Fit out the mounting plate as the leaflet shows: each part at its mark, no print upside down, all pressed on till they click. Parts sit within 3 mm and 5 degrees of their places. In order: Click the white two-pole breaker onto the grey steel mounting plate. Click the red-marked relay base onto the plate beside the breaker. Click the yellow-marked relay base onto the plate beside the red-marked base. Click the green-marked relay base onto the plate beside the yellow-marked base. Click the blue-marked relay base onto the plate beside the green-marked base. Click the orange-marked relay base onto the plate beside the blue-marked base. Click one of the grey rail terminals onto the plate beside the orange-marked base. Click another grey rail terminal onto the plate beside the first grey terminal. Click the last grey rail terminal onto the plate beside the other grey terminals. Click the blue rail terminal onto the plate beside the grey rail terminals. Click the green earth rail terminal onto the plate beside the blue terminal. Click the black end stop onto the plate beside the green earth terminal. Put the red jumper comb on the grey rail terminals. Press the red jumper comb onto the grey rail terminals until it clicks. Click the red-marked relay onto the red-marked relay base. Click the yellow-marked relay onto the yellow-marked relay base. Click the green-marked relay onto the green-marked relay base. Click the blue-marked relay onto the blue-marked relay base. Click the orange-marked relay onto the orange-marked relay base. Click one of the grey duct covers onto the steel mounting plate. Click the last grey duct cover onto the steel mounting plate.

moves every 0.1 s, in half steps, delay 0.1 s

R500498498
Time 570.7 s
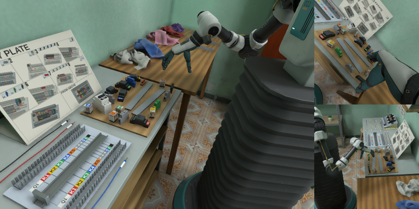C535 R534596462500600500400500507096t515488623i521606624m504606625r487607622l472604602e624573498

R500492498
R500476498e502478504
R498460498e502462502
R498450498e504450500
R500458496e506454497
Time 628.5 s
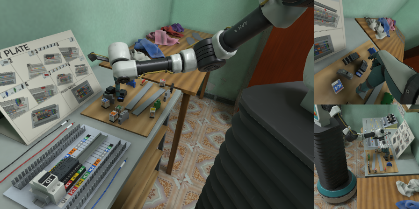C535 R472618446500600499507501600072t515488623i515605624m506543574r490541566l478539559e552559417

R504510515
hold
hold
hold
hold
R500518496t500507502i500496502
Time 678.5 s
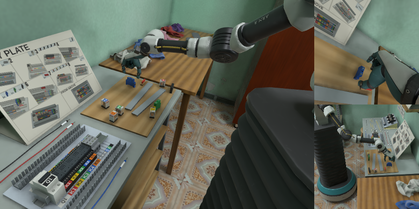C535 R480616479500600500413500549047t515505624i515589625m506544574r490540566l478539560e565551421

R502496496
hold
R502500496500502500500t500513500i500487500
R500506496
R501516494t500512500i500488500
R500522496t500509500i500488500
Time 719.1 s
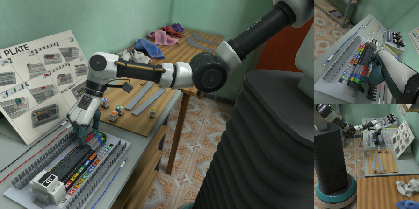C535 R459619367500600500461500408023t514521624i515573625m507545562r490542556l478542551e544561384

Ri500501500m500499506r500499506l501497503
Rl500498504
Rt501499500m500500506l501498504
Rm500500505r500500502l501499505
R502490498m500499505r500500502
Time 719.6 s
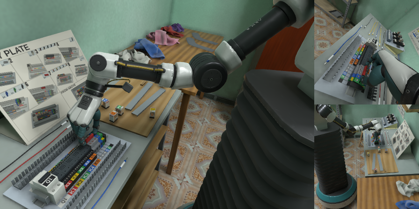C535 R459619367500600500461500408025t515519624i515574625m507544569r490541562l478539555e544561384

R500486498r500500502l500501503
R500482498r500500502l500500501
R500480498r500500502l500500501
R500482498
R502488498
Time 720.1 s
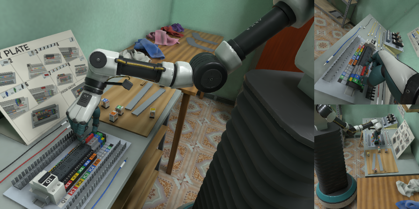C535 R459616367500600500461500408025t515519624i515574625m507543574r490541565l479539559e544561384

R502492498
hold
hold
Rt500511500i500489500
hold
Rt500511500i501488500
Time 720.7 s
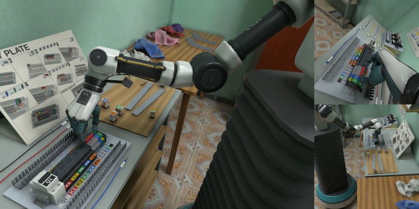C535 R459615367500600500461500408022t515521624i515572625m507543574r490541566l479539559e544561384

Rt500509500i501495500
Rt500502500i501495500
Rt500503500i500497500
Rt500502499i500497499
Rt501508498i501492498m500500498r500500498l500501498
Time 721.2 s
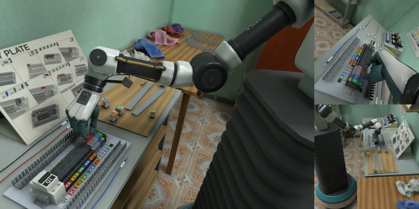C535 R459615367500600500461500408004t515533624i516559625m507543574r490541566l479539559e544561384

Rt500501500i500498500m499500500r500499500l501500500
Rt500506498i501494498m500500499r500500499l500500499
Rt499496501i499504501m500500501r500500502l500500501
Rt499497501r500500501
R502498498
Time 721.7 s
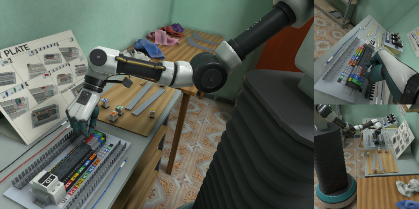C535 R459615367500600500461500408000t516539623i517554624m506543573r490540565l479539559e544561384

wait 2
R502498498
hold
R502500498
R502500498
R500502498
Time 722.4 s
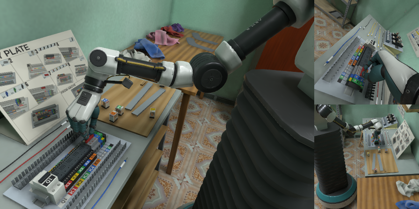C535 R459615367500600500461500408001t515535624i516558625m506543574r490540566l479539559e544561384

R500508500
R502516500
R504524500t500501500
R504532500i500502501
R504536500t500504499i500499500
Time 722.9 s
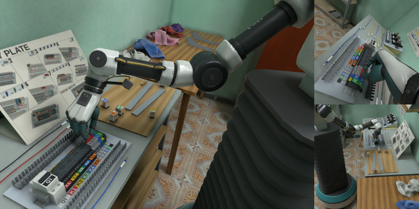C535 R458616367499600500461500408001t515534624i516557625m506543574r490540566l479539559e543560384

Rt500508498i500495498m500500498r500500498l500500499
R504536500t500512497i501492497m500500497r500500497l501500497
Ri501491497m500500497r500500497
Rt499513496i501493497m500500497r500500497l501501497
R505532491i501495498l500500498
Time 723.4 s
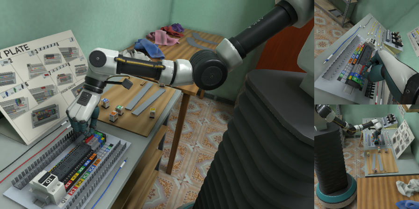C535 R458616368499600501461501408000t518538623i517550623m506543571r490540563l479539557e542559384

R505520489t498502499i500503501m500500499r500500499l501500500
R505508489t497487501i498519503m500500502r500500502l500500502
R505500491t498477502i498529503r500500504l500500504
R504492496498502500500t499476502i498528502m500500502
R509486509500506500500t499481500i499523500m500500502
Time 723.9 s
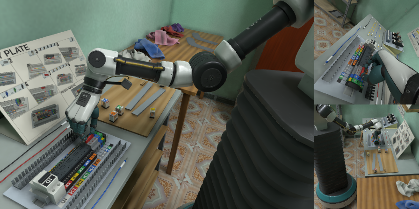C535 R458616367500600501461501408019t516523625i516571625m507543571r490540564l479540558e543560384

R514478522500514502500t500494500i500506500m500500503r500500501
R528482540500528502500i500499500
R537488559500542500500
R545494580500558500500t500501500
R551496595500568500500
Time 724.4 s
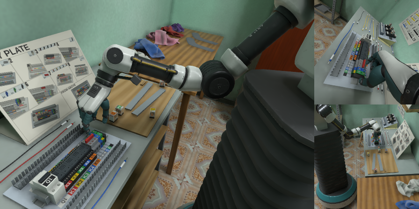C535 R464613377500600501440500420035t515512625i515581625m507543574r490540566l479540559e552567388

R558498604500574500500
R560498604500574500500
R558498604500574500500
R558498604500576500500
R558498604500576498500
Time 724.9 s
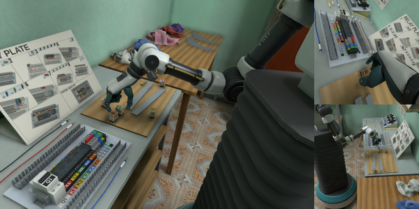C535 R478613404500600500404500473034t515513625i515581625m507543574r490540566l479540559e576577401

R558498606500576498500
R556498605502576498500
R558500606502576500500
R558500606502576500500
R558498606502574498500
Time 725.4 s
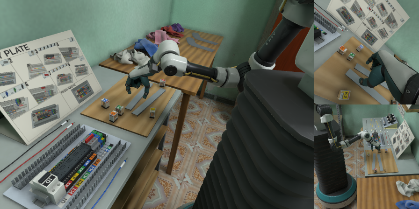C535 R493613431500600499408500539034t515513625i515581625m507543574r490540566l479540559e594577416

R556498605500574498500
R556498607500576498500
R558498608502578498500
R558500608502578498500
R556500605500576498500
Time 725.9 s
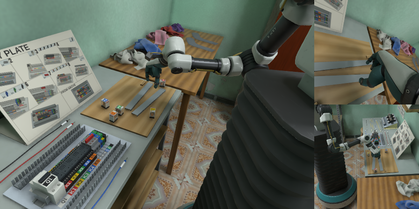C535 R508613458499600499451500587034t515513625i515581625m507543574r490540566l479540559e601569432

R556500603500574498500
R550506590500564498500
R542514573500552498500
R528520550502538498500
R517520530502524498500
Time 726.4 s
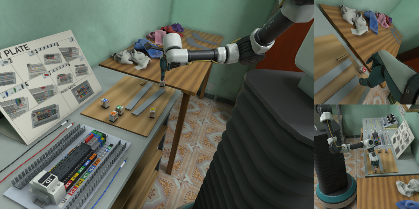C535 R520615482499600499504501600034t515513625i515581625m507543574r490540566l479540559e600560445

R509512511500512498500
R502502502
hold
hold
R500498498
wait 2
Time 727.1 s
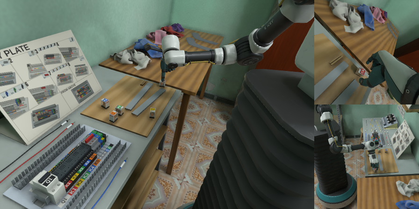C535 R521618484500600499512501599034t515513625i515581625m507543574r490540566l479540559e598561444

R498498498
hold
hold
hold
R500512500502500500500t500504500i500495500
R502526500
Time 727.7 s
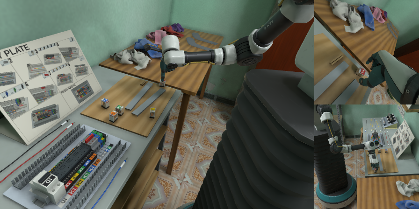C535 R521618484500600499512501599034t515513625i515581625m507543574r490540566l479540559e598561444

R502530498502498500500t500504500i500495500
R500520496t500504500i500495500
R498512498t500504500i500495500
R498506498t500504500i500495500
R500502498t500505500i500495500
